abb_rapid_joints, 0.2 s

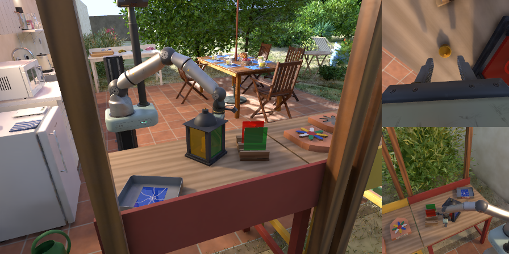R joints -65 55 -22 75 22 53 -16, 431 499 54, 0 0 -100, 81 -58 0, 49. Torso joints 546. Camera 1560 -10 649, -87 27 -41, 31 95 -4
MoveAbsJ [-64.7,55.5,-21.6,75.0,21.9,53.4,-15.9], vmax, fine, tool0;
g_MoveTo 48.5;
Set_torso [546.0];

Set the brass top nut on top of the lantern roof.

MoveAbsJ [-63.9,58.4,-21.0,72.4,22.2,52.9,-15.7], vmax, fine, tool0;
